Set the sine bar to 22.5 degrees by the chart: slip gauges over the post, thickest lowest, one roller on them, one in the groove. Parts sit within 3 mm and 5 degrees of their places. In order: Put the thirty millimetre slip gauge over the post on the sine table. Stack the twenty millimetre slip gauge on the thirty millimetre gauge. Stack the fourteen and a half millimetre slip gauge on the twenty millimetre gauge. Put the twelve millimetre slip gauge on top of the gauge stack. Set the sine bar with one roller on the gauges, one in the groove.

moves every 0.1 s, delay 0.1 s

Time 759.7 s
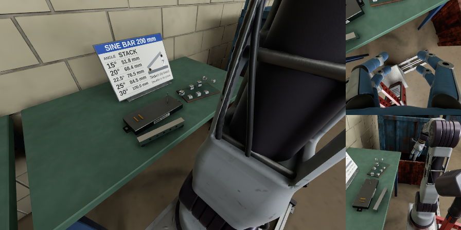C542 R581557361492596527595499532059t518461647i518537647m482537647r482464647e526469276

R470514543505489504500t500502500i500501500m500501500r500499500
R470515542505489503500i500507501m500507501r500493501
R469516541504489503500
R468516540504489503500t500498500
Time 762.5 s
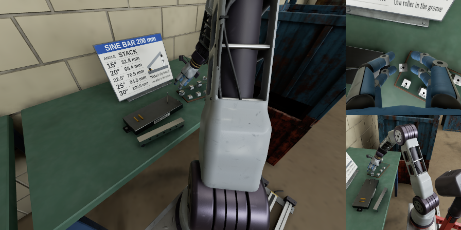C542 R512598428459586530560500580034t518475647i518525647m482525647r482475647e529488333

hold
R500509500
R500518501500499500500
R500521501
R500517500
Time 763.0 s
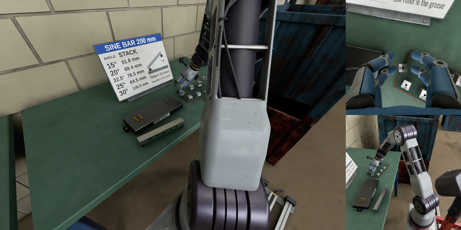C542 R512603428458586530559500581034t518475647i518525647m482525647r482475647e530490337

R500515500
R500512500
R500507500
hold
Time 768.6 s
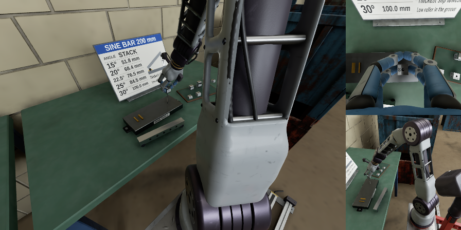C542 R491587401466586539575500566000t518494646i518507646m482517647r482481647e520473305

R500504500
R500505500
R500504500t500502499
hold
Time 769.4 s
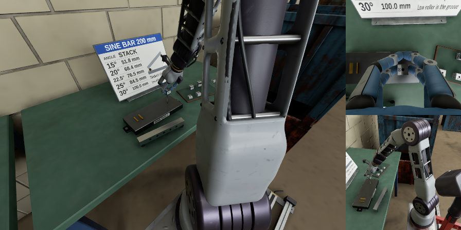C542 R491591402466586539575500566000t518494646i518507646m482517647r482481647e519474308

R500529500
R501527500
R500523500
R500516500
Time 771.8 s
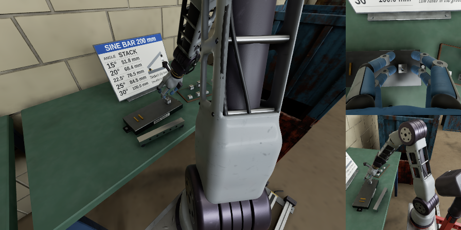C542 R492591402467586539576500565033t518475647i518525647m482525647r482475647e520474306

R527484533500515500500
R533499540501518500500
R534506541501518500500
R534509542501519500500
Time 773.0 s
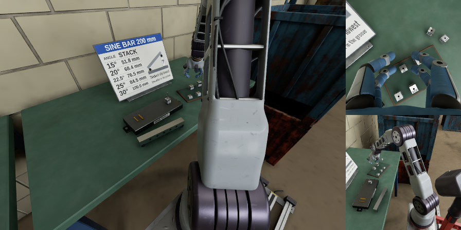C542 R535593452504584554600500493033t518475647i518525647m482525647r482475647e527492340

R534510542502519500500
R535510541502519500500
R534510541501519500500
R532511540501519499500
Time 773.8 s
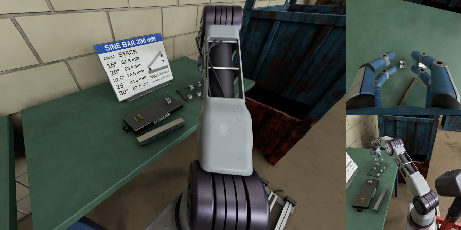C542 R562603483530583546584500446033t518475647i518525647m482525647r482475647e533523365

hold
R500500500
hold
hold
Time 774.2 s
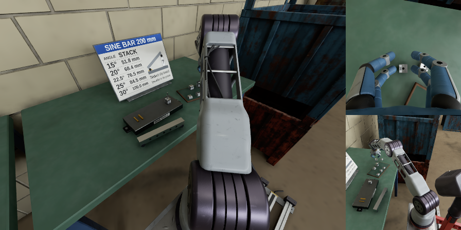C542 R562605484531583546583500444033t518475647i518525647m482525647r482475647e533524366

hold
R500508500
R500516500500501500500
R500519500
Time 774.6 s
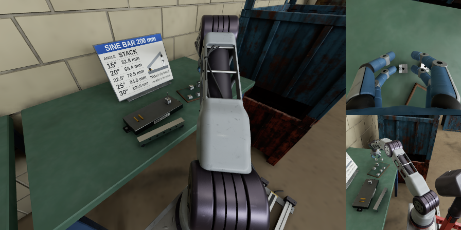C542 R562609484531583546583500444033t518475647i518525647m482525647r482475647e533525366

R500515501
R500509501
R500503500
hold
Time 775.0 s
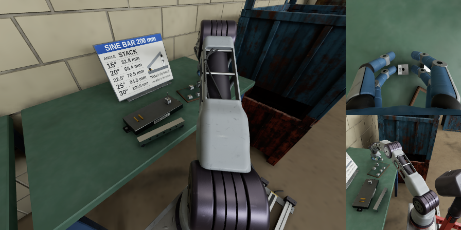C542 R562613484532583546582500443033t518475647i518525647m482525647r482475647e533527367

hold
R500501500t500503500i500498500m500498500r500502500
Rt500506500i500495500m500495500r500505500
Ri500494500
Rt500506500i500494500m500495500r500505500
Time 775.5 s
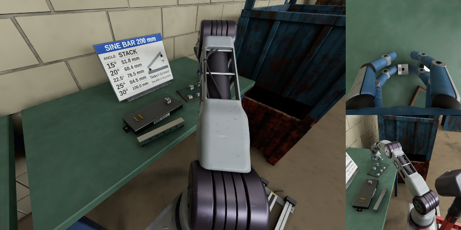C542 R562613484532583546582500443025t518480647i518521647m482521647r482478647e533527367

Rt500506500i500494500m500495500r500505500
Rt500506500i500494500m500495500r500505500
Rt500506500i500494500m500495500r500501500
Rt500506500i500494500m500500499
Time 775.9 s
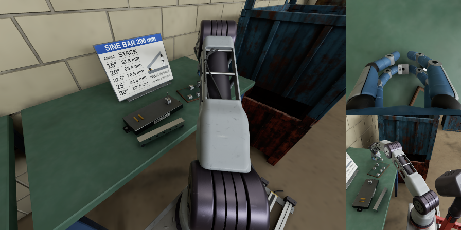C542 R562613484532583546582500443011t518487647i518514647m482518647r482481647e533527367

Rt500506500i500494500
Rt500506500i500494500
Rt500505500i500494500
Rt500503498i500496498m500497499r500505498
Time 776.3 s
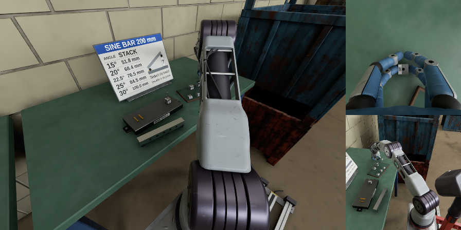C542 R562613484532583546582500443000t518494647i518508647m482519646r482480647e533527367

Rt500510494i500485491m500484494r500518493
Rt500512492i500481489m500480492r500521491
Rt500505497i500492496m500491497r500510497
Rt500501500i500497499m500496499r500504499
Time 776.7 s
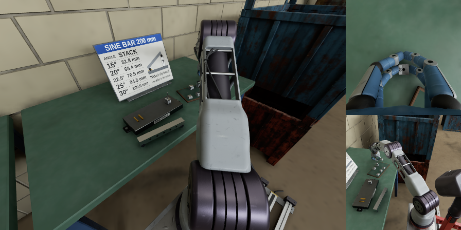C542 R562613484532583546582500443000t518495645i518506645m482518646r482483646e533527367

Rt500501500i500498499
Rt500501499i500498499
hold
R499490499500498500500
R497477496500495500500
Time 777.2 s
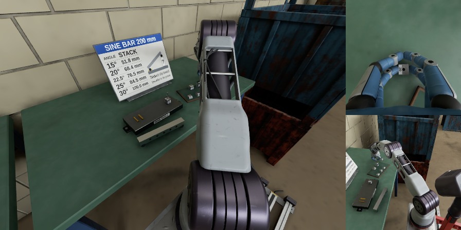C542 R562612484531583546583500444000t518494646i518507646m482519646r482482646e533526367

R490467487500490500500
R480468475500485500500
R472473465500483500500
R468484460500482500500
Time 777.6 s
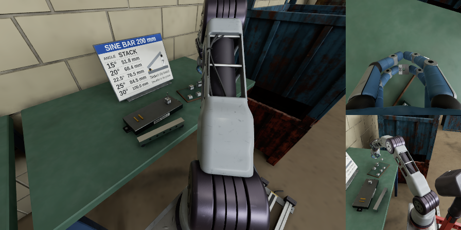C542 R554599475522583552592500461000t518494645i518507646m482519646r482482646e531509356

R466490458499482500500
R465491457499482500500
R465491458499482500500i500497499
R466492458499482500500t500503500
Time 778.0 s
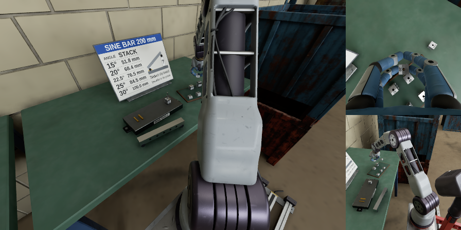C542 R539595457508583556599499487000t518494645i518507646m482519646r482482646e528494341

R466492458499482500500
R465491458500481501500
R464492458499481501500
R465491458499482500500t500502499
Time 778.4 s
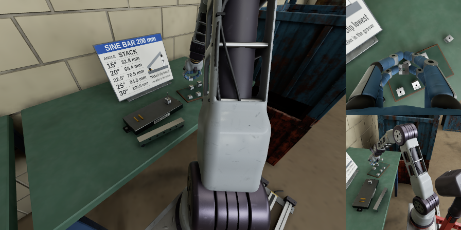C542 R524591438492583556599499514000t518494646i518507646m482519646r482482646e525484327

R465491458499482500500
R465491459499481501500
R465492459499481501500
R464492459500481501500
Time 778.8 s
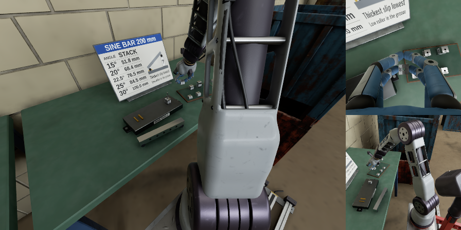C542 R508588420478583552592499540000t518494646i518507646m482519646r482482646e522477314

R464492459500482500500
R467493461499482500500
R473498469499485501500
R482504479499489501500
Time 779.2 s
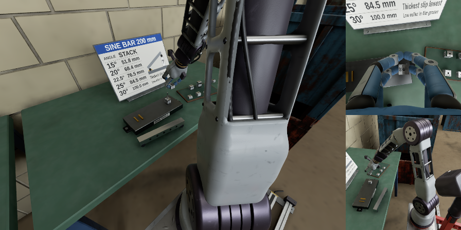C542 R494585404466583545579499561000t518494646i518507646m482519646r482482646e520473304

R490506489499493500500
hold
hold
hold
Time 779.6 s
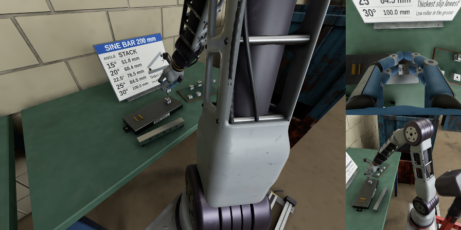C542 R491587401463583542575500566000t518494646i518507646m482519646r482482646e520473304

hold
R500500500
R499502499
R499504499
R499505500
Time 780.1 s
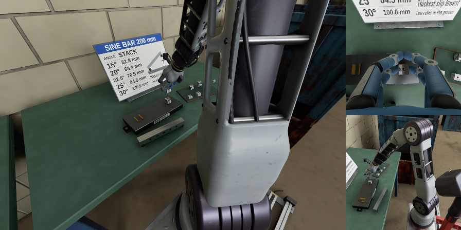C542 R491588401463583542575500566000t518494646i518507646m482519646r482482646e520473304

R500505500
R500505500
R500504500
R500504500
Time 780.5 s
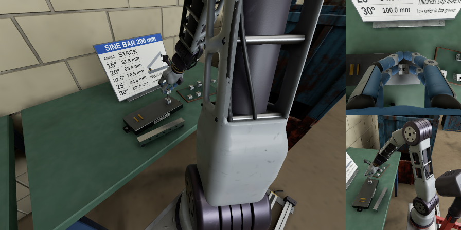C542 R491590401463583542575500566000t518494646i518507646m482519646r482482646e520474306

R500504500
hold
hold
hold
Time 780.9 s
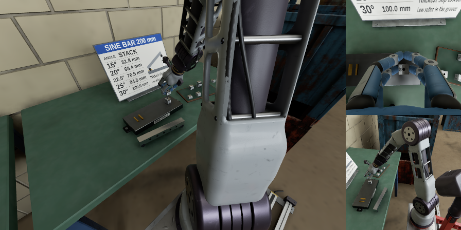C542 R491591401463583542575500566000t518494646i518507646m482519646r482482646e520474306

R500510499
R500519499
R500520500
R500513500
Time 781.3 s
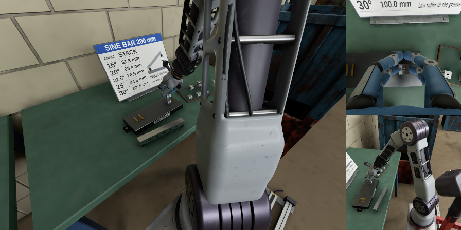C542 R491597401463583542575500566000t518494646i518507646m482519646r482482646e519475311

R500507500
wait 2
R500500500
Rt500499499i500499499m500497499r500503499
Rt500490500i500508500m500501500r500498500
Rt500483500i500516500m500505500r500494500
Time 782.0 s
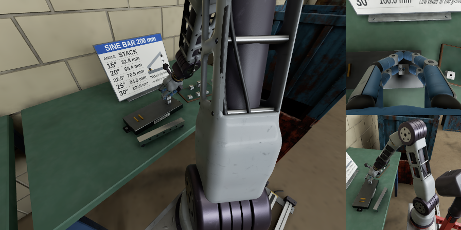C542 R491598401463583542575500566000t518493646i518507646m482519646r482482646e519476312

Rt500483501i500517501m500506500r500493500
R500499500
hold
hold
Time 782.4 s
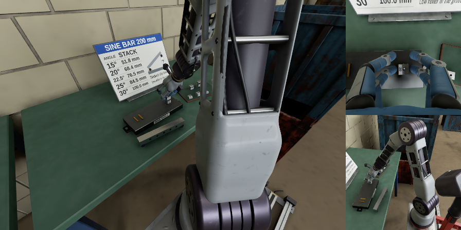C542 R491598401463583542575500566032t518476647i518524646m482524646r482475646e519476312

R500487500
R501472501
R507462507
R515464515
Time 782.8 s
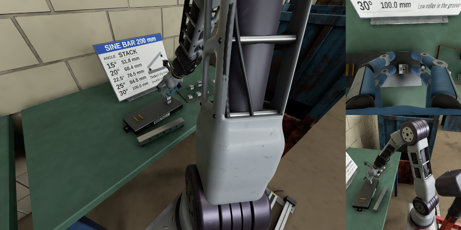C542 R491590401463583542575500566034t518475647i518525647m482525646r482475646e520474305

R526479524
R535498532
R539509537
R539510537
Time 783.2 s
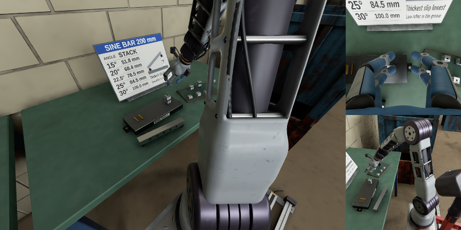C542 R504584413463583542575500566034t518475647i518525647m482525646r482475646e525476313

R539510537
R539510537501501500500
R539511537
R539511536
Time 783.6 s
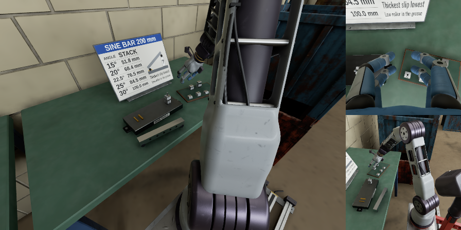C542 R521588428463583542576500566034t518475647i518525647m482525646r482475646e532484327

R539510536
R539510537
R539510537
R540510537
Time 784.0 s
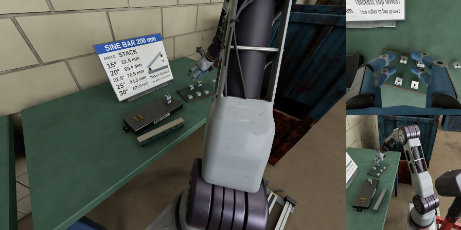C542 R538593444463583542576500566034t518475647i518525647m482525646r482475646e541495340

R539510537
R539511537
R539511536
R539511536500501500500
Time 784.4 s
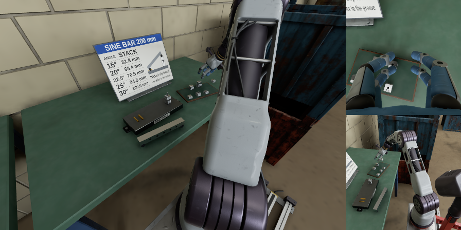C542 R555597460463583542575500566034t518475647i518525647m482525646r482475646e551511353

R537512535
R534514532
R524517523
R513518513
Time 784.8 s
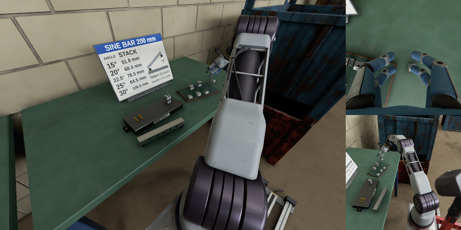C542 R570603474463583542576501565034t518475647i518525647m482525646r482475646e559532363

R505511506
hold
hold
hold
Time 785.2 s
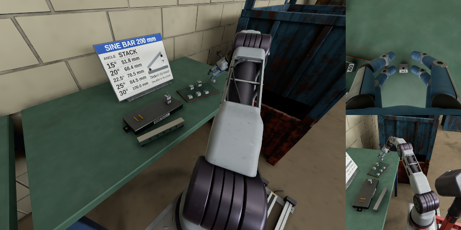C542 R572607476464583542576500565034t518475647i518525647m482525646r482475646e560535364

R500508500
R500516501500501500500
R500518501
R500513500
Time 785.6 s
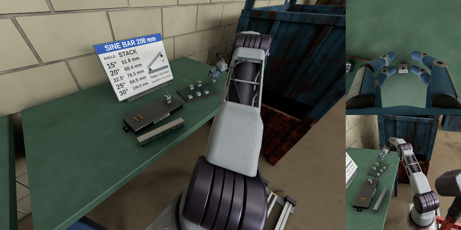C542 R572611476464583542577500564034t518475647i518525647m482525646r482475646e560537365

R500508500
hold
hold
hold
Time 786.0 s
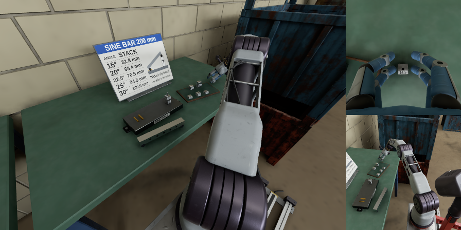C542 R572614476464583543577500564034t518475647i518525647m482525646r482475646e560538365

R500501500t500504500i500497500m500497500r500503500
Rt500505500i500495500m500496500r500505500
R500501500t500505500
Rt500505500i500495500m500496500r500505500
Rt500505500i500495500m500496500r500505500
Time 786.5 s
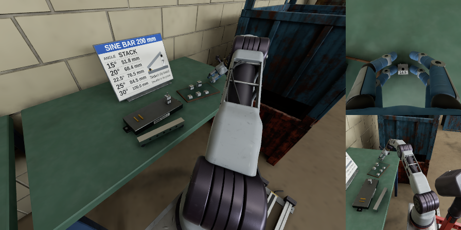C542 R572614476464583543577500564023t518481647i518520647m482521646r482479646e560538365

Rt500505500i500495500m500496500r500505500
Rt500505500i500495500m500496500r500505500
Rt500505500i500495500m500501500r500499500
Rt500505500i500495500m500501500r500499500
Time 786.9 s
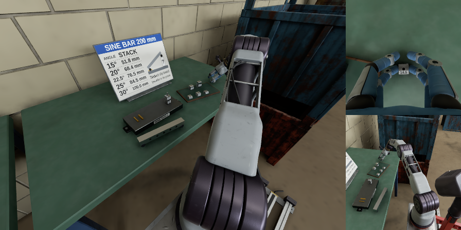C542 R572614476464583543577500564011t518487647i518514647m482519647r482481647e560538365

Rt500505500i500495500
Rt500505500i500495500
Rt500505500i500495500
Rt500504500i500495500
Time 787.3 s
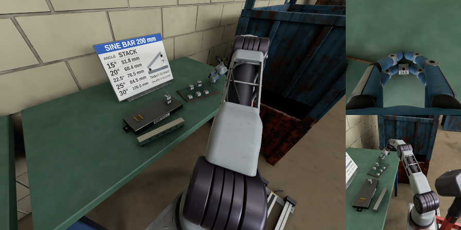C542 R572614476464583543577500564000t518493647i518509647m482520647r482481647e560538365

Rt500501499i500498499m500498499r500502499
Rt500507496i500489495m500488496r500512496
Rt500516491i500477487m500475490r500525489
Rt500518489i500474484m500472487r500528486
R500500500t500511494i500484491m500483493r500518492
R500498500t500503498i500495497m500493498r500508498
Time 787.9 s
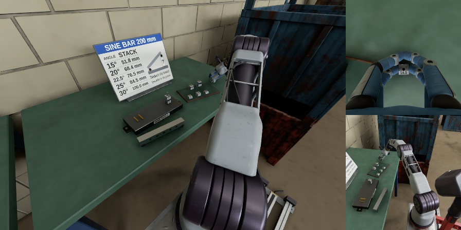C542 R572614476464583543577500564000t518496645i518506646m482517646r482483646e560538365

R498486498t500499499i500499499m500497499r500504499
R494473495i500499499
R484466485m500496499
R474469475t500501500
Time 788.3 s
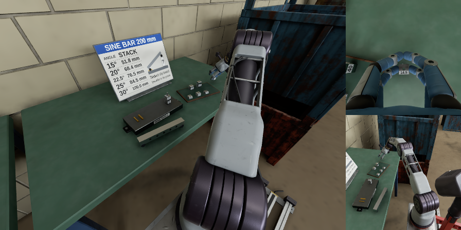C542 R569605473464583543577500564000t518493645i518507645m482519646r482483646e558529361

R465476467
R461486464t500502500
R460490462500499500500
R460491462
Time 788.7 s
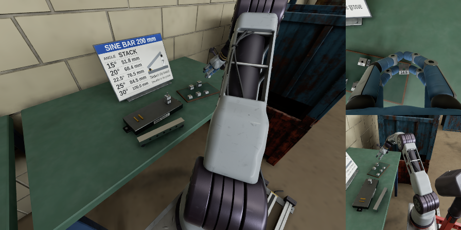C542 R553598458464583543576500564000t518494646i518507645m482519646r482483646e548506350

R460491462
R459491462i500497499
R459491461
R460491462499499500500t500502499
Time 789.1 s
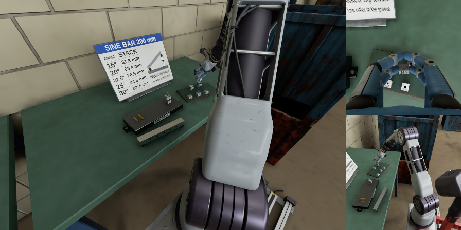C542 R535594442464583543576500565000t518494646i518507646m482519646r482483646e539492337

R460491462
R460491462
R459491462
R459491462
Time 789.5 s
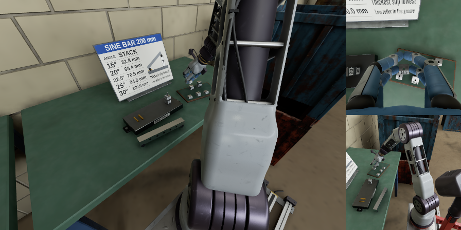C542 R518590426464583543576500565000t518494645i518507646m482519646r482483646e530482324

R460491462
R460491462
R460492463500499500500t500503500i500496499
R463494465
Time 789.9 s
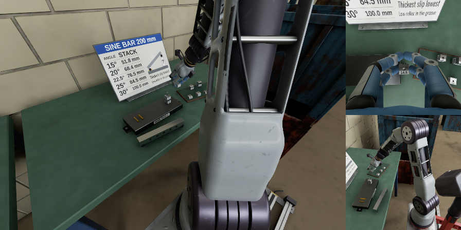C542 R500586410464583543576499565000t518494646i518507646m482519646r482483646e523475309

R472500473
R482505483
R491505492
hold
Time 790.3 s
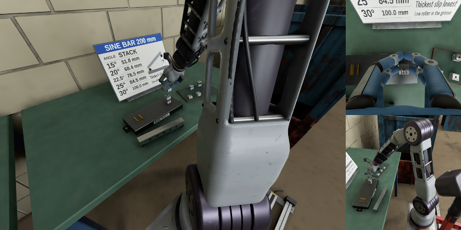C542 R492587401464583543576499566000t518495646i518507646m482519646r482483646e520473304

hold
hold
R500501500
R499503499
R499504498t500502499i500497499
